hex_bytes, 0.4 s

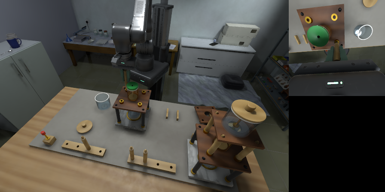R -88 402 570, 0 100 0, -98 0 21, 16. Base. Camera 655, 1 67 74, 100 -2 0

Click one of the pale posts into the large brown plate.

80F7FC85C800800800FFC800800800
